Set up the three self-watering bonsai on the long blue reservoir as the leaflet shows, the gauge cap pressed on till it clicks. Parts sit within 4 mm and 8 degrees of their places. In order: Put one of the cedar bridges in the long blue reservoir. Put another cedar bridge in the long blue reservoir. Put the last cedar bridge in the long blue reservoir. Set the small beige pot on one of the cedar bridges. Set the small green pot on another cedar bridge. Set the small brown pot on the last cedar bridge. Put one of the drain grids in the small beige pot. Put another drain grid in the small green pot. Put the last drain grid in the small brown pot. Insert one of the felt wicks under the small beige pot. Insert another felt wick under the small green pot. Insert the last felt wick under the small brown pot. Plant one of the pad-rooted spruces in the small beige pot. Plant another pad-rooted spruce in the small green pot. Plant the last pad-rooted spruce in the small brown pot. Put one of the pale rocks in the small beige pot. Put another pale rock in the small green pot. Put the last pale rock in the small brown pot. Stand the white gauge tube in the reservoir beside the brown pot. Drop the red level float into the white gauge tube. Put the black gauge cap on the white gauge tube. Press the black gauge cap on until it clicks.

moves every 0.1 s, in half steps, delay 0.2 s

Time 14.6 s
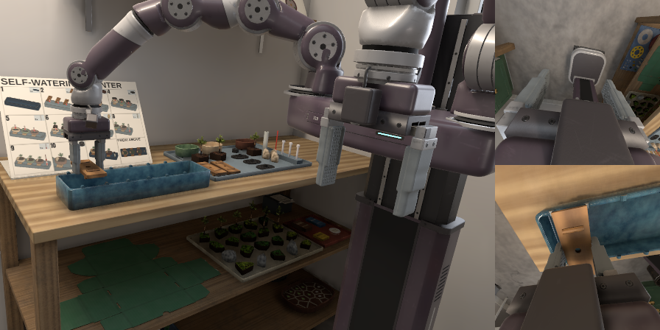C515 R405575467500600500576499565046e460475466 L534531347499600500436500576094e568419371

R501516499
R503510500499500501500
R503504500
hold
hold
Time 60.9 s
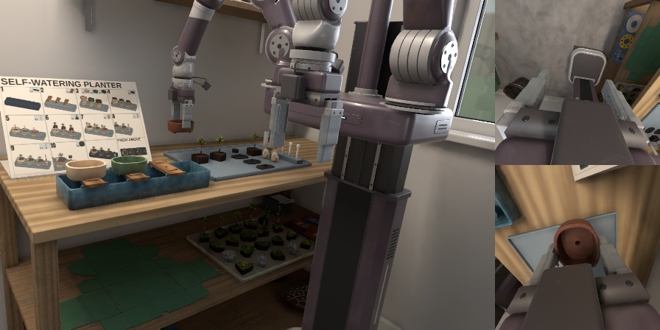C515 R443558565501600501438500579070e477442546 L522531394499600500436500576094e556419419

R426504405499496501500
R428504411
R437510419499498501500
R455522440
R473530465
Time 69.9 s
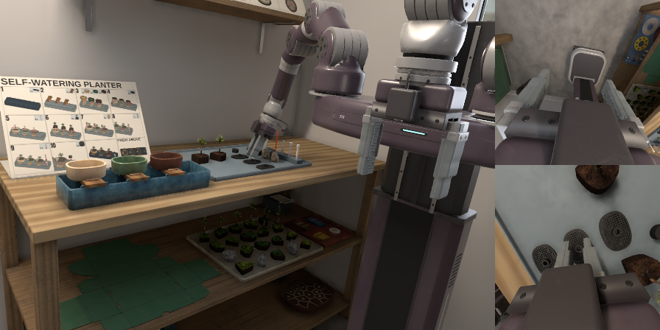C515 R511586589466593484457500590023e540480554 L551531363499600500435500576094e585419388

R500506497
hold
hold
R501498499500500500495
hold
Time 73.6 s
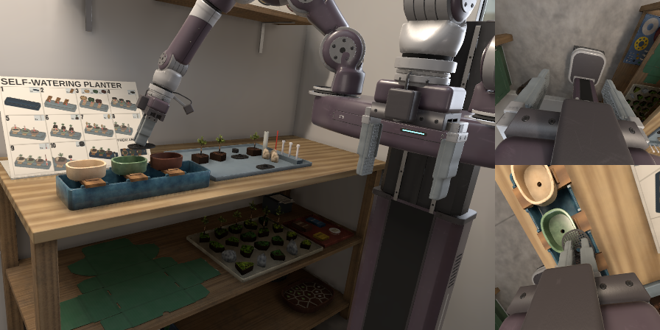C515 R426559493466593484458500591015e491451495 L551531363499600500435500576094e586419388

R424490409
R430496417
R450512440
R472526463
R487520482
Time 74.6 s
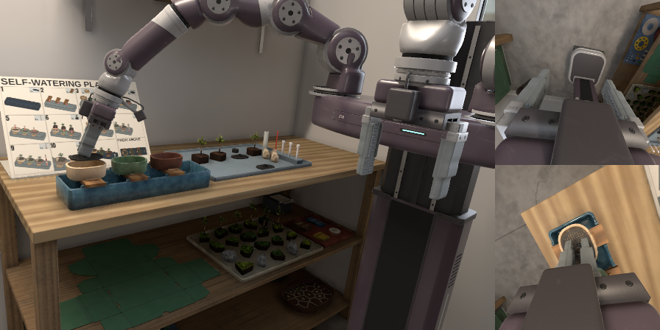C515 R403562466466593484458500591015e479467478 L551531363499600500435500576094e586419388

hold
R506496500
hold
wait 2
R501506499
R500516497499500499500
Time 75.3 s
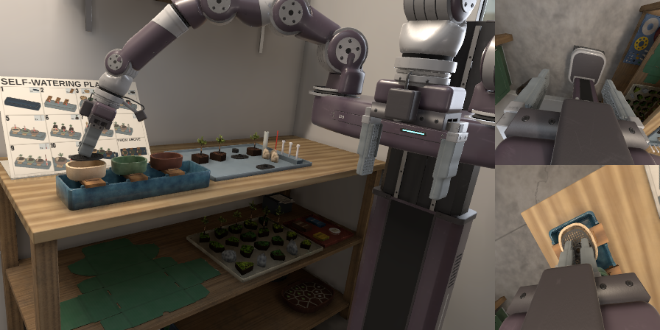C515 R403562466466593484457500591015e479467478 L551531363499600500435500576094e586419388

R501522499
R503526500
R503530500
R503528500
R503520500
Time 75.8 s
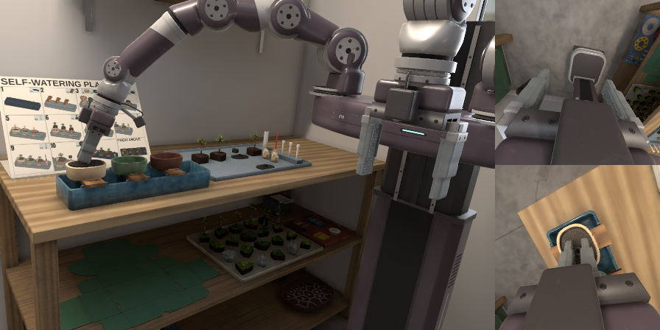C515 R403567466467593483457501591015e478471478 L551531363499600500435500576094e586419388

R503510500
hold
R503498500
hold
hold
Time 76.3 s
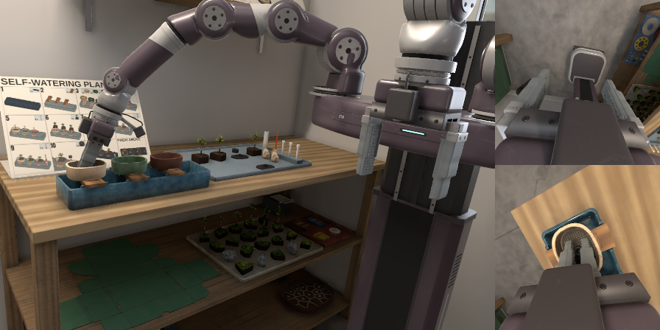C515 R403572466467593484458501591015e477476478 L551531363499600500435500576094e586419388

R503498500500500500510
R503498500500500500508
hold
hold
R504482499
R504458499
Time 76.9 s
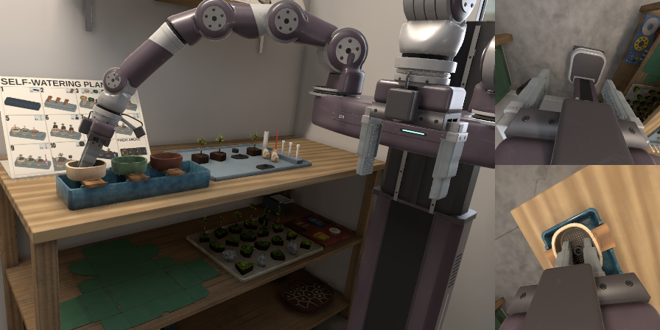C515 R403573466467593484458501591023e477476478 L551531363499600500435500576094e586419388

R513442513500504500500
R527442536500510497500
R545456560499516496500
R560480584499520493500
R570496600499526490500
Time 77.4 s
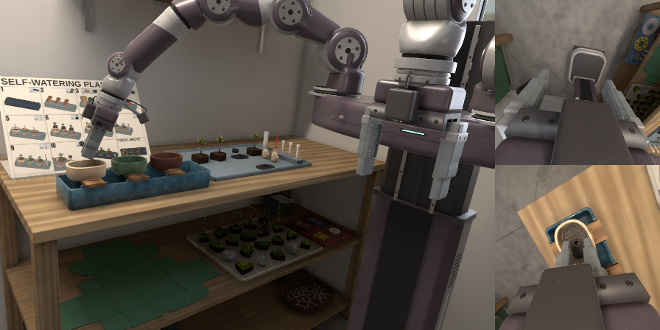C515 R405562469466593485461501592023e480465480 L551531363499600500435500576094e586419388

R575502605499528490500
R577500607499528490500
R578500608500528492500
R578500608500530492500
R577500607499530493500
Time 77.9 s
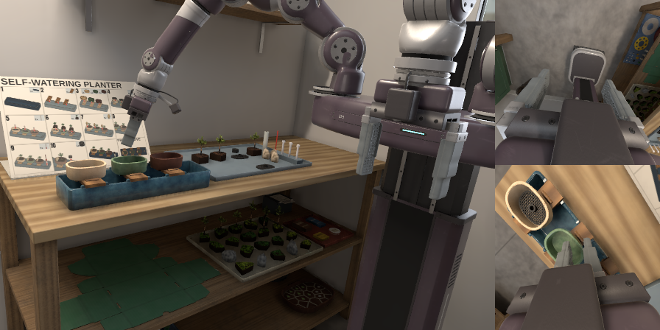C515 R425560498470595491486505599023e488451497 L551531363499600500435500576094e586419388

R577500607499528493500
R578502608501528493500
R578502608501530493500
R578500608501530493500
R577500607503530494500
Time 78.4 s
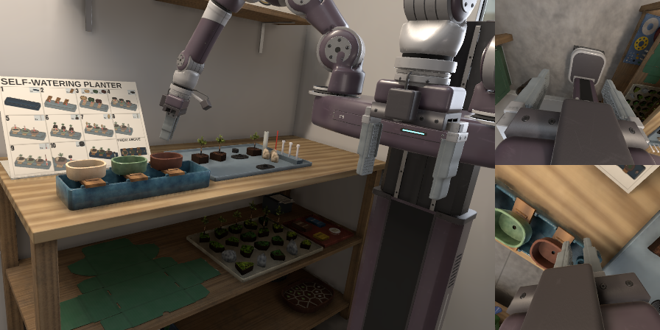C515 R443560525474596497510506599023e496448510 L551531363499600500435500576094e586419388

R577500607503530494500
R575500608501530496500
R577500610501530496500
R578500608503530494500
R575500608504530496500
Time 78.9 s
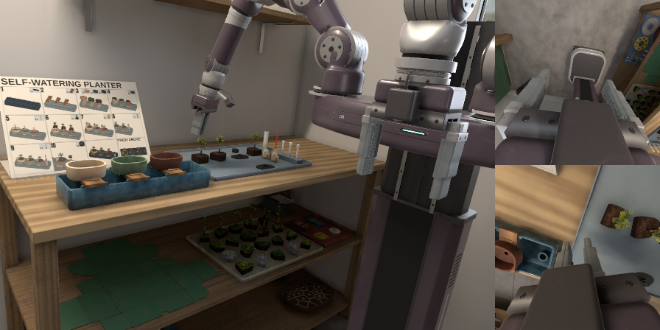C515 R464561554478598504538505592023e506447526 L551531363499600500435500576094e586419388

R575500608503530497500
R575504605503528497500
R573512602504528499500
R568524598504528499500
R560544584504524499500
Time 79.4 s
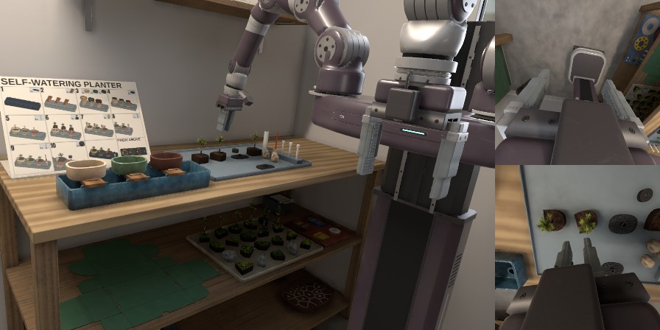C515 R484561583483598510561503579023e518451540 L551531363499600500435500576094e586419388

R548564568504518499500
R534570546504514499500
R520566526
R508548509
R504520501
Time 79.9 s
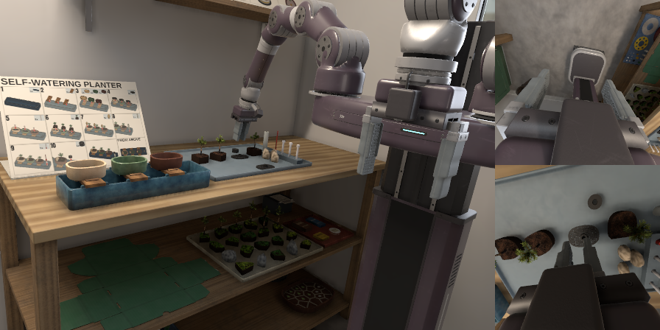C515 R499575604486598515576501565023e525467552 L551531363499600500435500576094e586419388

hold
hold
R500500497500502500500
hold
R501498499
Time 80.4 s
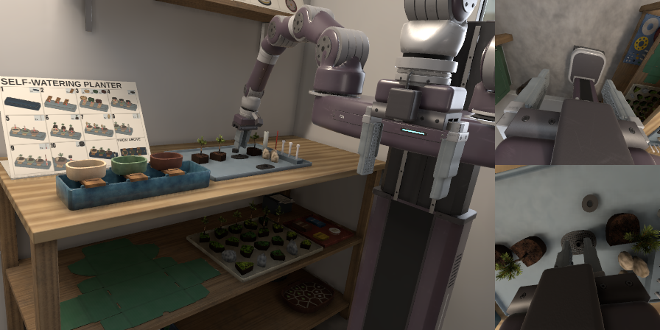C515 R500581605487598516576500565023e525472553 L551531363499600500435500576094e586419388

R501504499
R501514499500498500500
R501524499
R501526499
R501524499
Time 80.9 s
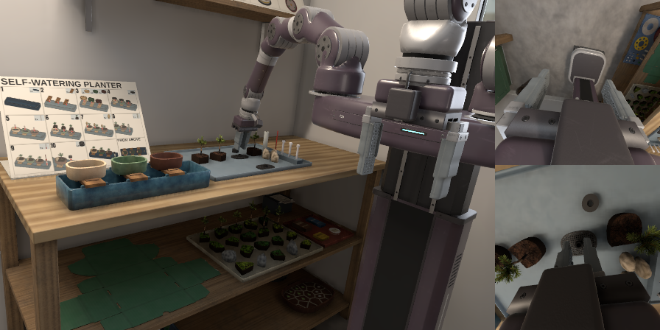C515 R500583605487598516576500565023e525474553 L551531363499600500435500576094e586419388

R501516499
R503508497
R501500499
hold
R499498499500500500495
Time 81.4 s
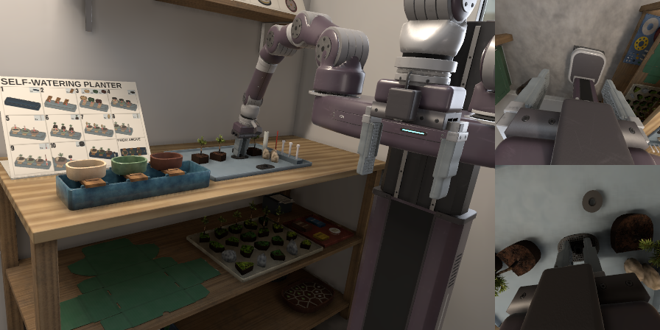C515 R500589605487598516576500565023e525479554 L551531363499600500435500576094e586419388

hold
R501498499500500500495
hold
R501498499500500500495
hold
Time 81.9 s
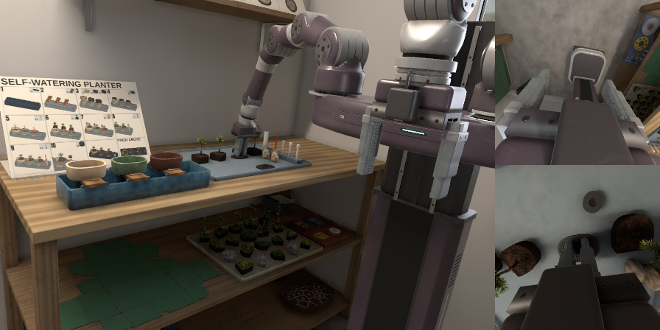C515 R499589605487598516576500565015e525479554 L551531363499600500435500576094e586419388

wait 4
R500498497
hold
hold
hold
R501474499
R503446497
R500424494
R496414490
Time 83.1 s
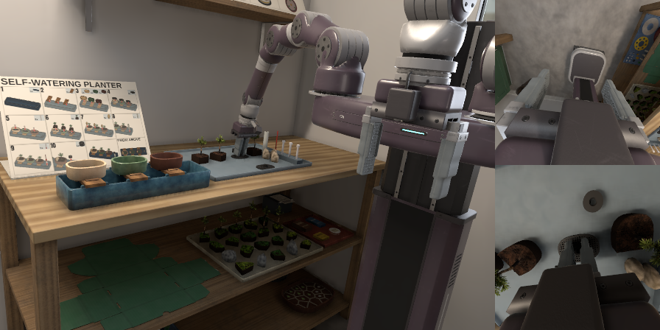C515 R499585605487598516576500565015e525474553 L551531363499600500435500576094e586419388

R489410480
R479412464
R467428440
R454444419e471432456 Le501500501
R444466406
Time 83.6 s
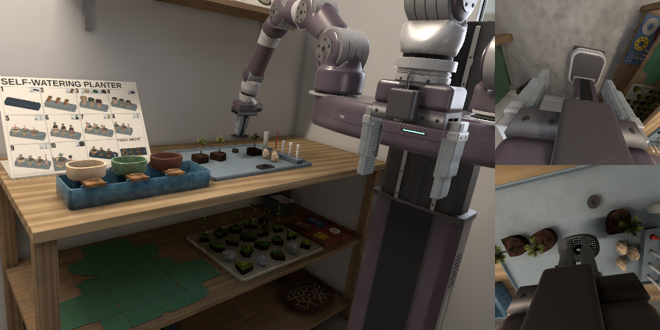C515 R497565601487598516576500565015e525457548 L552531363499600500435500576094e586419388

R439486398
R436496395
R436498392
R436500392
R436500392
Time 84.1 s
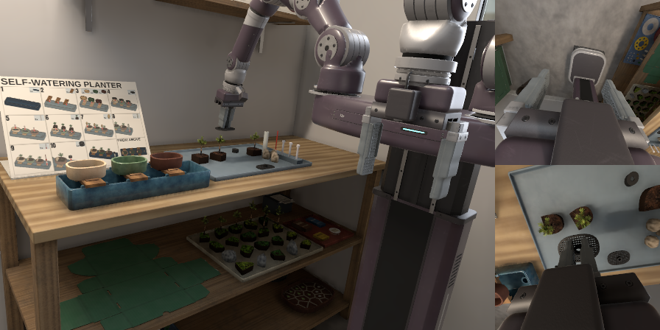C515 R481557576487598516576499565015e514444534 L551531363499600500435500576094e586419388

R437500393
R436498392
R436498392
R436500392
R437500393
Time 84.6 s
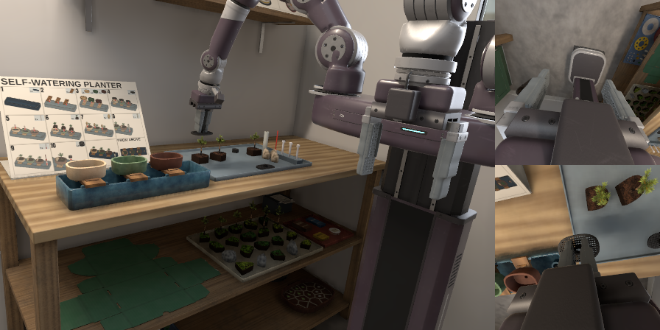C515 R461557544487598516576499565015e500442513 L551531363499600500435500576094e586419388

R439500392
R439500392
R436498392
R436498392
R437498393
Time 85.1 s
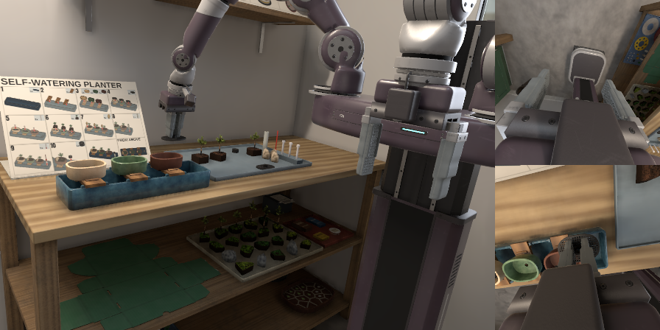C515 R445557518487598516576499565015e493445498 L551531363499600500435500576094e586419388

R440500399
R446504408
R461518432
R476530459
R490522482
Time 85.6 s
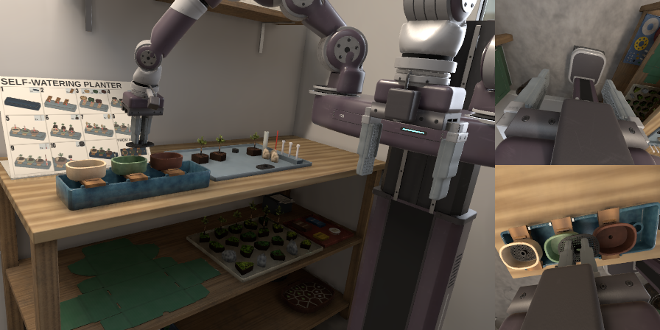C515 R428558491487598516576499565015e485453482 L551531363499600500435500576094e586419388

R500506494
R501498499500500500500
R503496500
hold
hold
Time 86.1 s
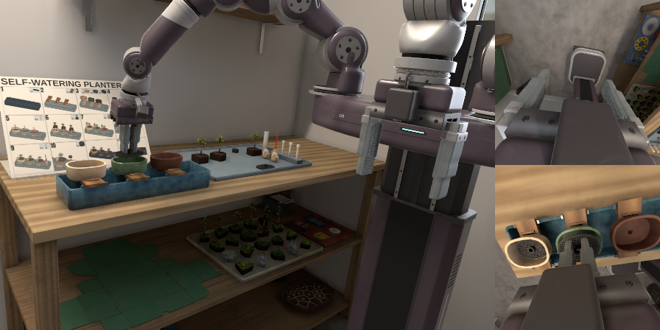C515 R424563485487598516576500565015e483458479 L551531363499600500435500576094e586419388

hold
hold
R504496501
hold
hold
hold
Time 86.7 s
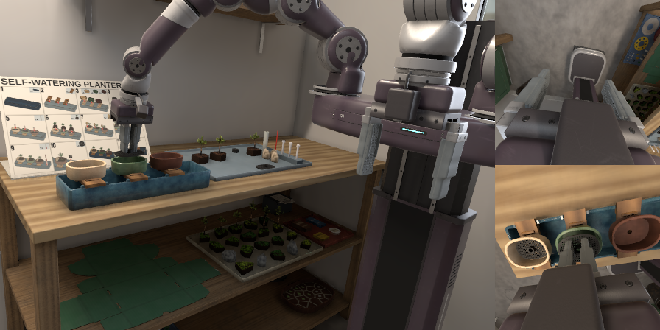C515 R424562486487598516576500565015e483458479 L551531363499600500435500576094e586419388

R503506500
R503516500499500501500
R503524500
R503528500
R503530500500500500500
R503528500
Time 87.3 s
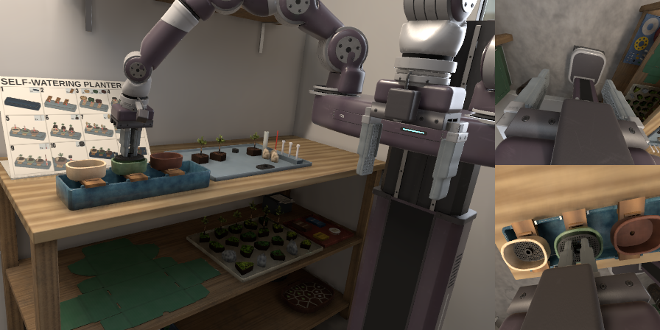C515 R424566486487598515576500565015e482461479 L551531363499600500435500576094e586419388

R503518500
R503510500
hold
hold
R503498500
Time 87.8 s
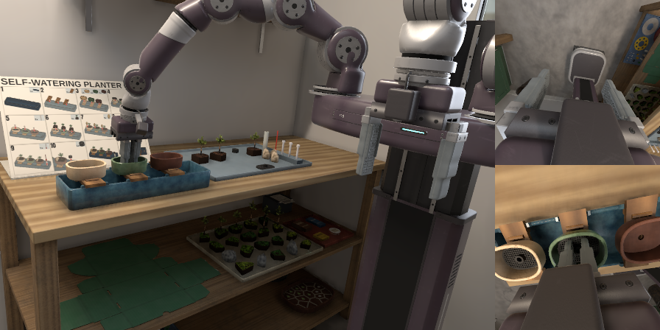C515 R424573486487598515576500565015e481466479 L551531363499600500435500576094e586419388

hold
R501498499500500500510
R501498499500500500508
R503498500
hold
R503492500
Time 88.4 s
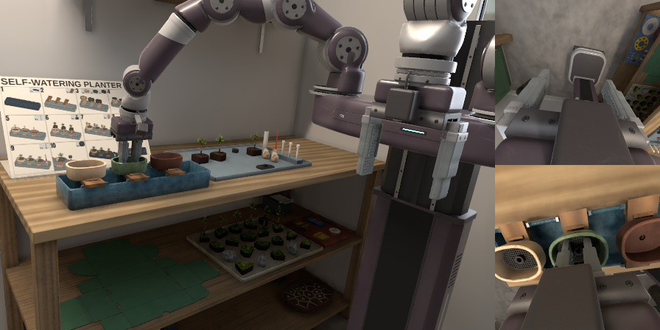C515 R424573486487598515576500565023e480466479 L551531363499600500435500576094e586419388

R503472500
R506452503
R521444516497500497500
R542448531494500494500
R565470551494502491500
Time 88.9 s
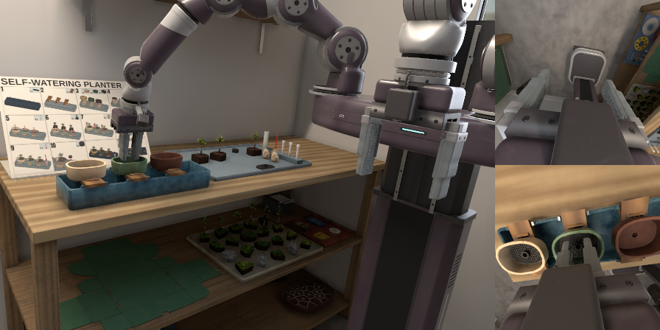C515 R425566486487598515576500565023e482462479 L551531363499600500435500576094e586419388

R583492570493502487500
R590502577490500487500
R594506579490500487500
R597506579493500487500
R597504581493500487500
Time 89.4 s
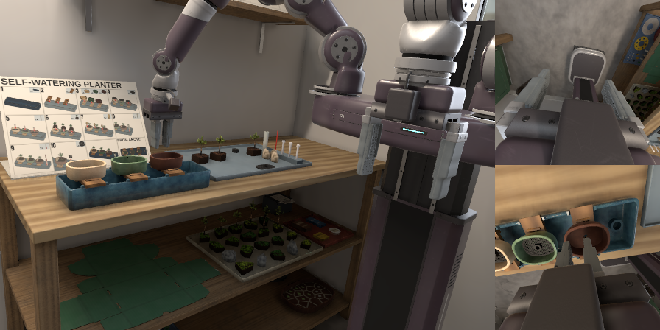C515 R444562503496600507576498565023e488450491 L551531363499600500435500576094e586419388

R595504580493502487500
R594504581493502490500
R594504581496500493500
R594504581497500494500
R595504580
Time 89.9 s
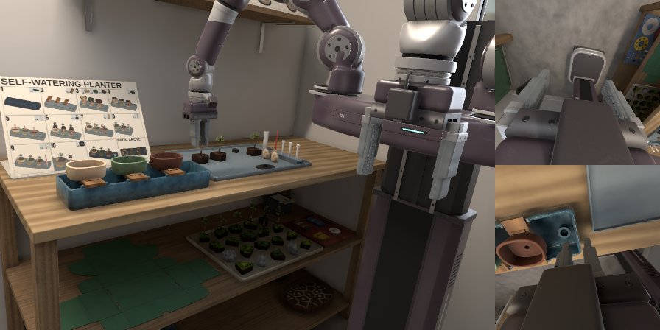C515 R470564525505600500576496564023e497445508 L551531363499600500435500576094e586419388

R594504581499500499500
R591504581500500500500
R590506583501500501500
R590506583501500504500
R588506581503500506500
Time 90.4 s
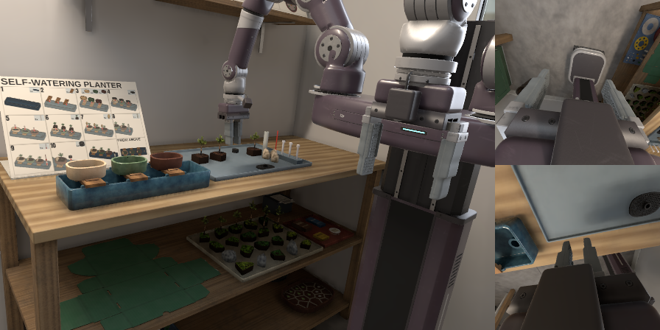C515 R495565548506600498576497565023e510444526 L551531363499600500435500576094e586419388

R587512580504500504500
R584520577503500503500
R572540567503500503500
R558556553503500503500
R536560534e519554543 Le501500501
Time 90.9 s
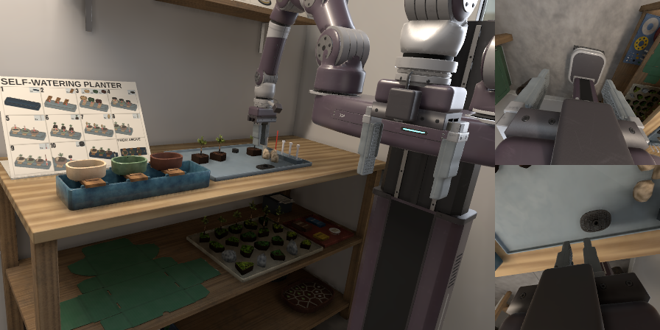C515 R518569569501600499576500565023e528447541 L551531363499600500435500576094e586419388

R518554516503500500500
R507532504
hold
hold
hold
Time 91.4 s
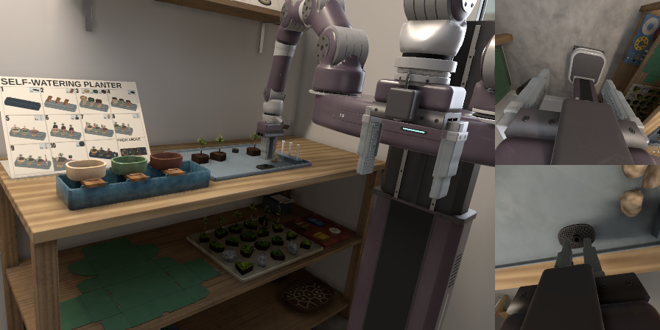C515 R525582576500600499576501565023e533460550 L551531363499600500435500576094e586419388

R501500499
hold
R499506499
R499516499
R499522499
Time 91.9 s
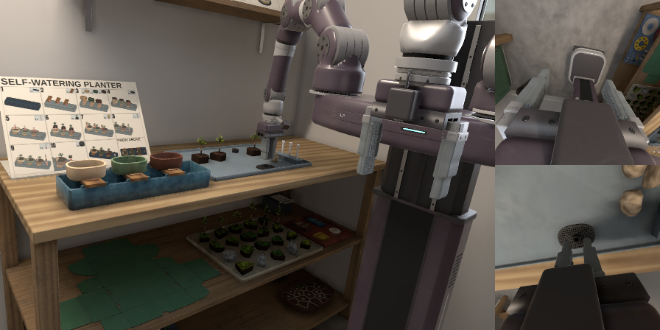C515 R525582576500600500576500565023e533460550 L551531363499600500435500576094e586419388

R500524497
R500522497
R501518499
R501510499
hold
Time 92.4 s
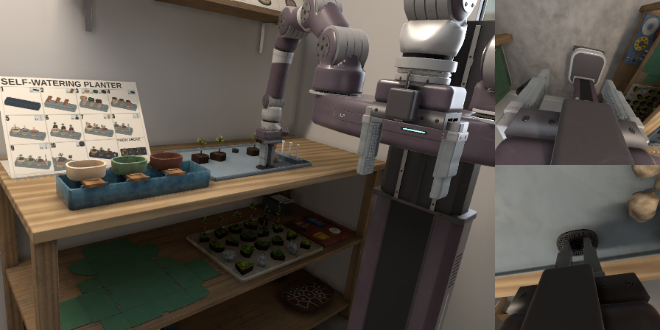C515 R525589576500600500576500565023e532466552 L551531363499600500435500576094e586419388

hold
R500498500501500501495
hold
hold
R501498499500500500495
hold
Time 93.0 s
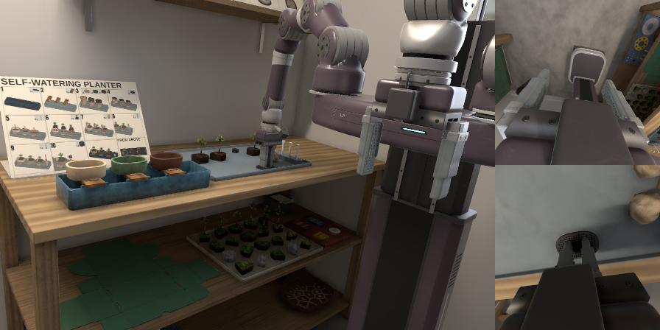C515 R525590576499600500576500565018e532467552 L551531363499600500435500576094e586419388

R500498497500500500495
hold
hold
hold
hold
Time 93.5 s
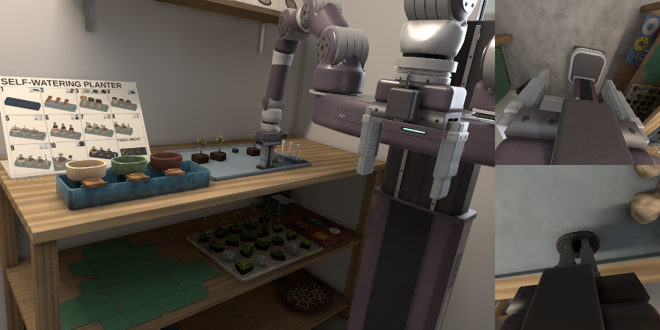C515 R525590576500600500576500565015e532467552 L551531363499600500435500576094e586419388

hold
hold
R500498497
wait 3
R501472499
R497446494
R483438477497500497500
R462442459496500493500
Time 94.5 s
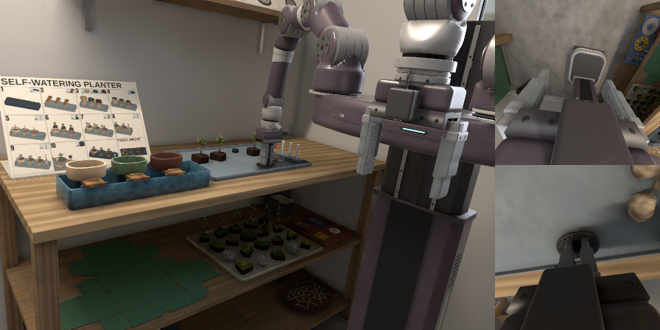C515 R524586575499600500576500565015e532464552 L551531363499600500435500576094e586419388

R441456437493500490500
R424470420490500490500
R414476413490500490500
R413478409492500491500
R413476409492500494500
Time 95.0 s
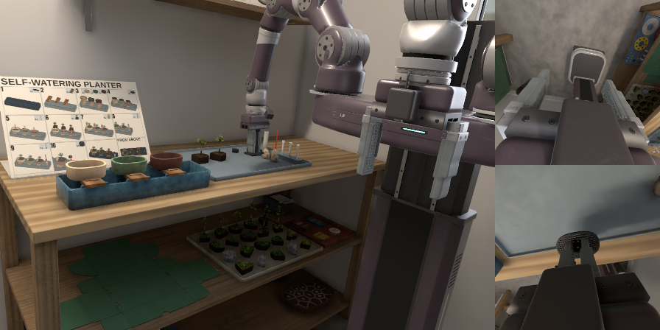C515 R507573558508600495576497565015e517451538 L551531363499600500435500576094e586419388

R413476409493500496500
R412476410
R410476414
R409476413500502503500
R409476413501500507500
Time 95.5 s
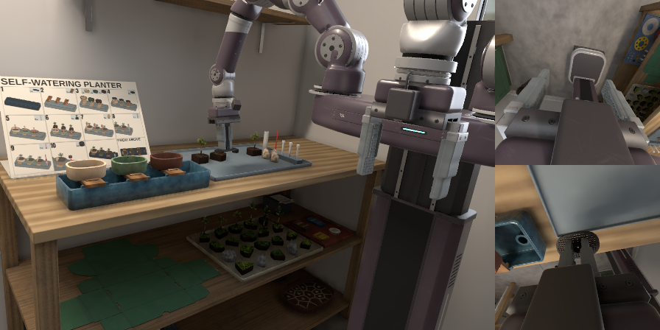C515 R484567536513599492576496565015e504448524 L551531363499600500435500576094e586419388

R407476414504500510500
R407476414506500511500
R410478417507500513500
R417484424507500513500
R438504443504500510500
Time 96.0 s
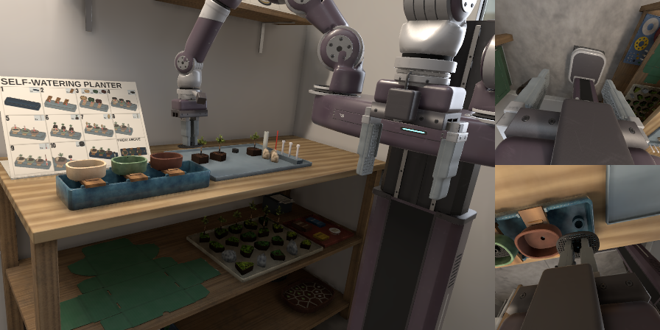C515 R456561511505600497576498565015e492446501 L551531363499600500435500576094e586419388

R462522464
R483516483
R497504494500502503500
hold
hold
